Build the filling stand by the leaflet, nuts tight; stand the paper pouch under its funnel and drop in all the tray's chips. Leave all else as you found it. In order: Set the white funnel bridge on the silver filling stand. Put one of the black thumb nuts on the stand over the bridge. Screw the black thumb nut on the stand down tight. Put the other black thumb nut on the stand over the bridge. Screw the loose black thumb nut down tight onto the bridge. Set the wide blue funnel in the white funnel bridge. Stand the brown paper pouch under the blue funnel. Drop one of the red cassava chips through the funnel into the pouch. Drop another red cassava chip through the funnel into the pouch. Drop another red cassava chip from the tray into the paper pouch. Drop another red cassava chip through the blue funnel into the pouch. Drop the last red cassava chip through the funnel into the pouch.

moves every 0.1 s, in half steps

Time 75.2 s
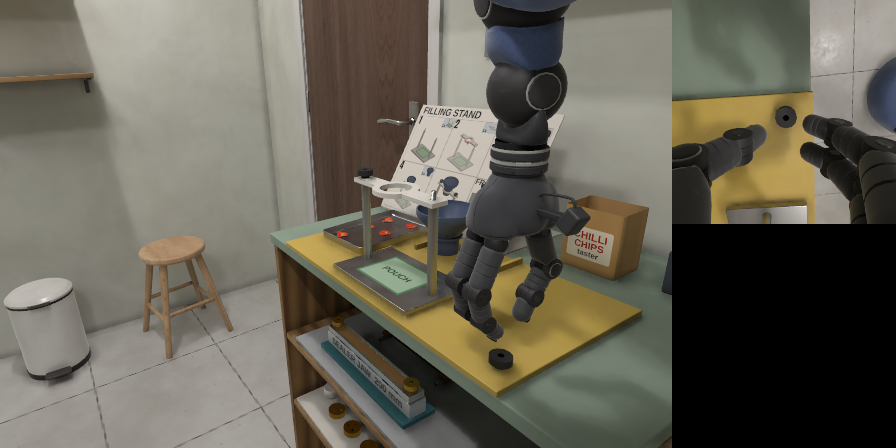C519 R548579369499600500409499460035t500471677i515528678m485528678e539447271

R500536491501492498500e504532500
R497512496e503522499
R496500498e502514496
hold
hold
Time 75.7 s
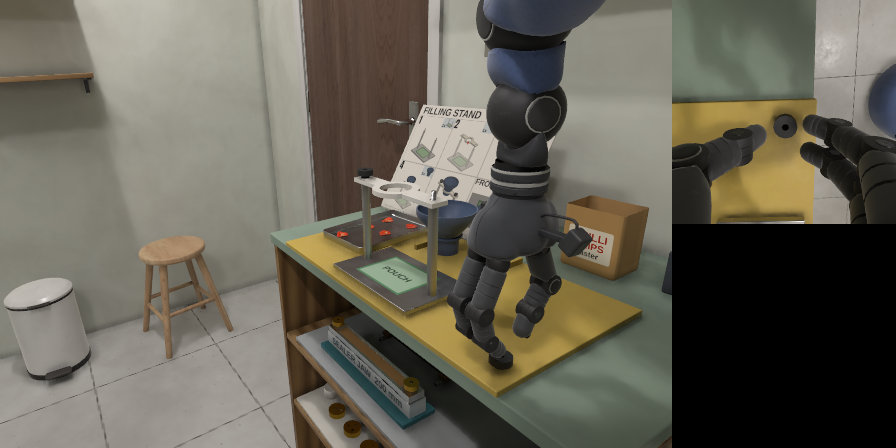C519 R548582368500600500409500458035t500471677i515528678m485528678e540451269

R497508501
R497526501
R497534501498502499500
R496530500
R496516500500500500500
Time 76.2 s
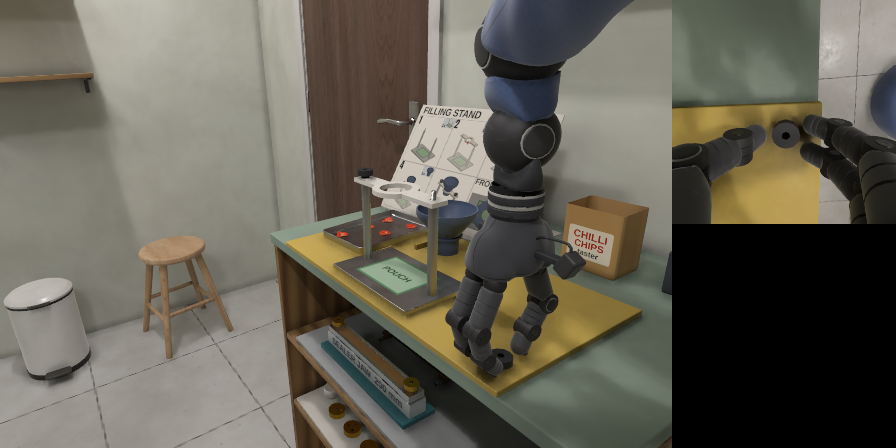C519 R548590368500600499409499459035t500471677i515528678m485528678e540454272

R496504498
hold
hold
Rt500502500i500498500
Rt500506500i500494500m500496501
hold
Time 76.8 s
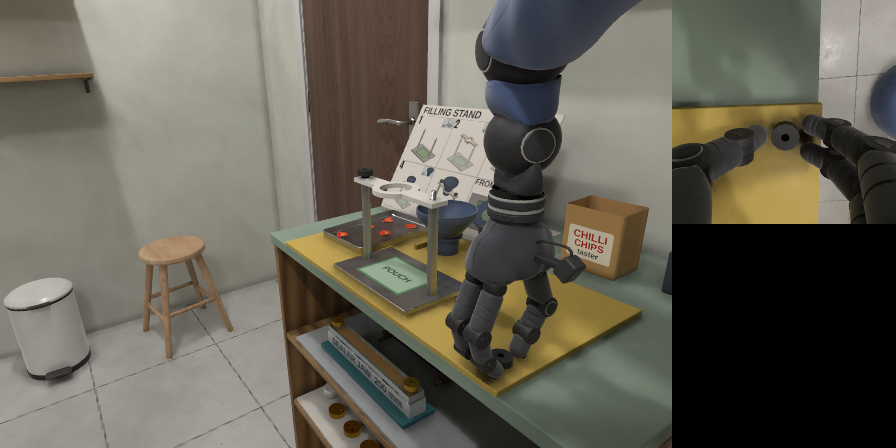C519 R548590368499600499409499458031t500473677i515526678m485527678e540455272

Rt500506500i500494500m500495500
Rt500506500i500494500m500494500
Rt500506500i500494500m500494500
Rt500502499i500498499m500499499
Rt500506497i500496498m500496498
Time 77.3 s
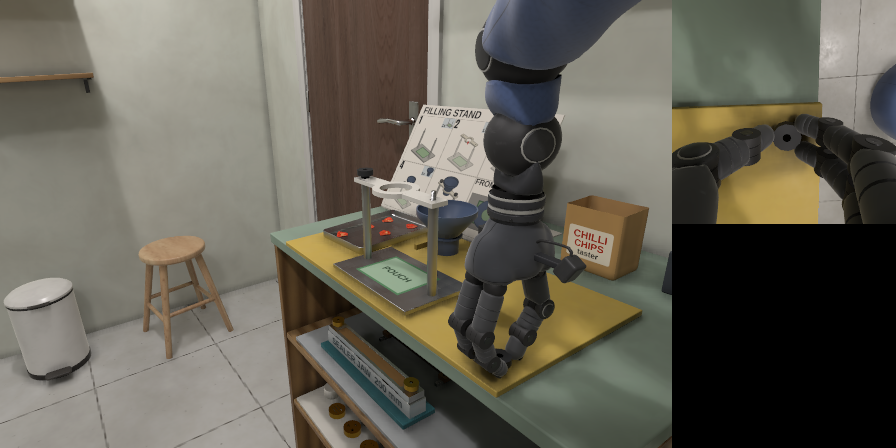C519 R548590368499600499409499458020t500478678i515520679m485523679e540455272

Rt500511495i500493497m500493497
Rt500513495i500491497m500491497
Rt500511496m500491497
R496484503500496500500t500511496i500490497m500490497
R494462506500490500500
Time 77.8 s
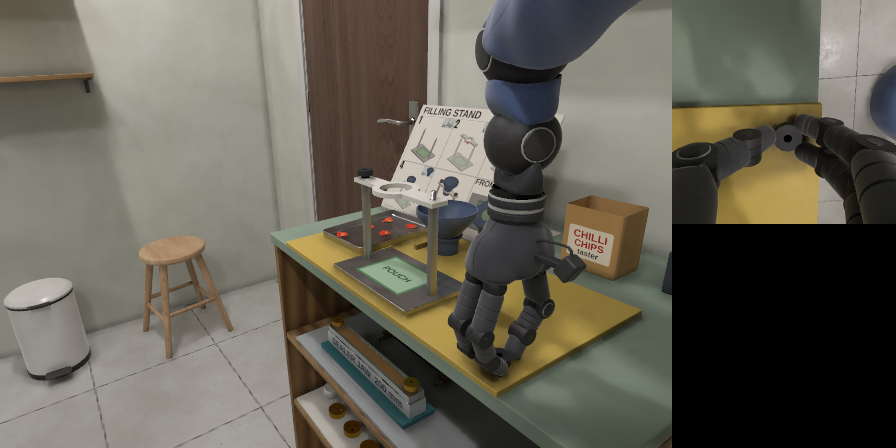C519 R548589368499600499410499457018t500480676i515520678m485522678e540454272

R492442514500472500500e496470507
R489432524501448498500e494460520
R486426535500434500500e493456530
R485422542498432499500
R485422544498432499500
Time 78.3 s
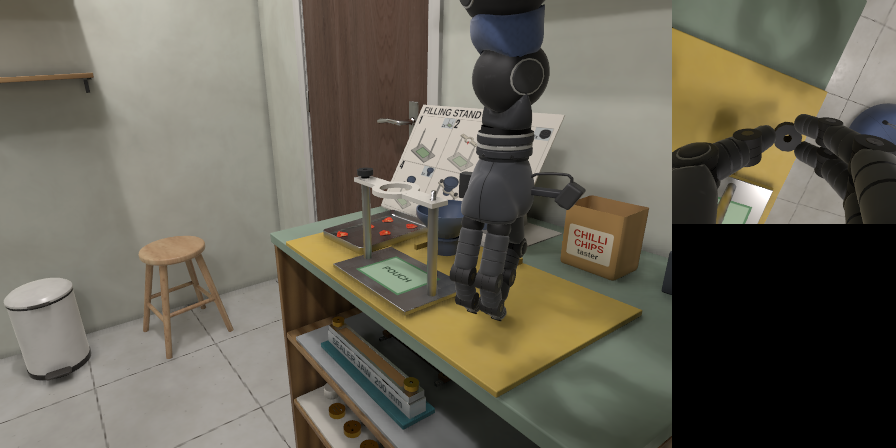C519 R546572376500600500439500421018t500480676i515520678m485522678e539443276

R485428542500430500500
R484432539500430500500e487456536
R485428542500430500500e486452535
R482424547500432500500e484452539
R481424549500432500500e481452549
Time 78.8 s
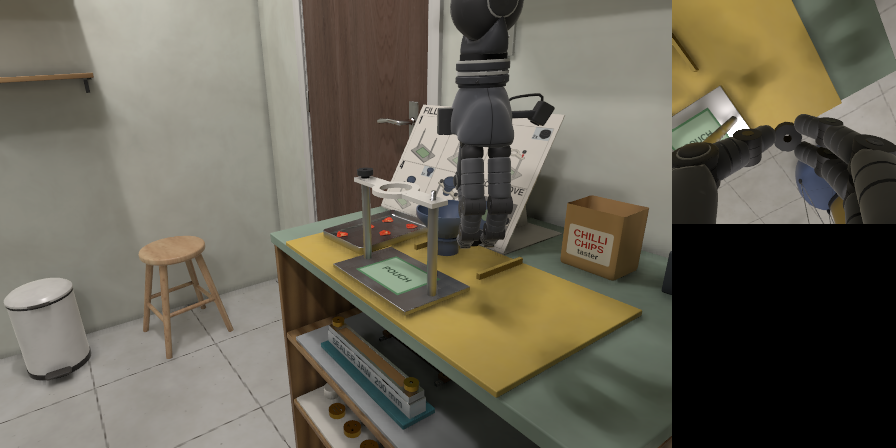C519 R542553387500600500500500400018t500480676i515520678m485522678e535430285

R482430551500432500500
R483440550500432500500
R482454547500430500500
R483464545500430500500
R482478547500434500500e480476555
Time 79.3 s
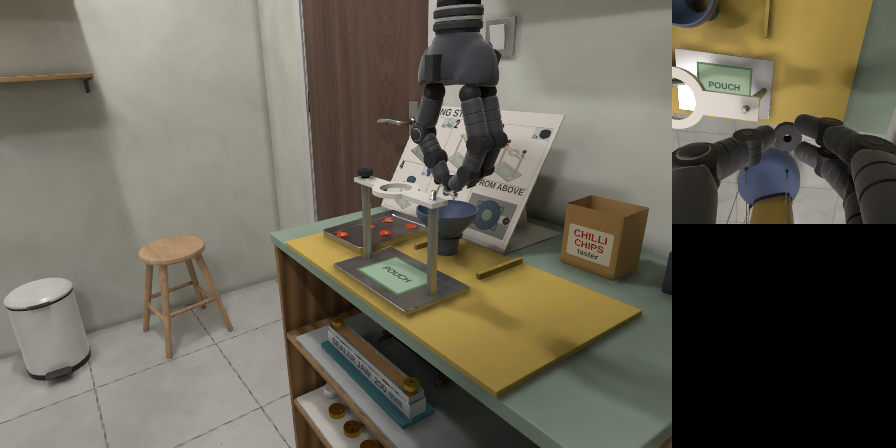C519 R538539401499600500561500421018t500480676i515519678m485522678e529419297

R482490551500438500500e479480561
R481504549500444500500
R484516539501456498500e494514545
R489518521500472500500e502522526
Re504516509
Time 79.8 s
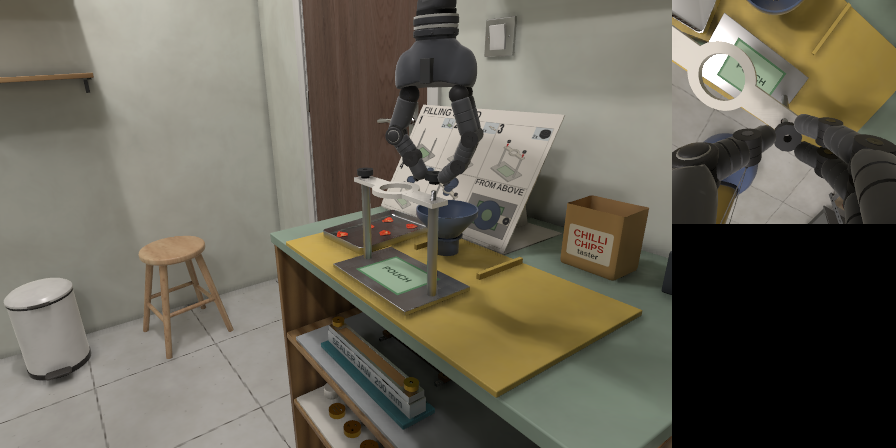C519 R534541412499600499590500455018t500480676i515519678m485522678e526417309

hold
R496494498501500498500
hold
hold
R498500504
